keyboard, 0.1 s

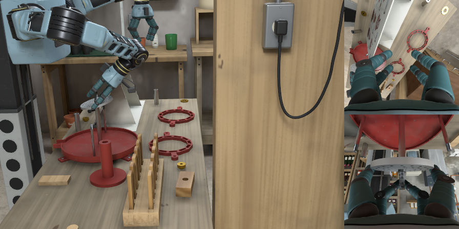R -285 398 1346, -71 71 2, -3 0 -100, 109, tips 19 -62 132, 19 64 131, -19 5 130, -19 -5 130. L -123 238 1642, 0 100 0, 89 0 46, 38, tips 19 27 131, 19 -27 131, -19 -27 131, -19 27 131. Base. Camera 596, -1 33 94, 100 3 0

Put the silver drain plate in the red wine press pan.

R> f2 x15
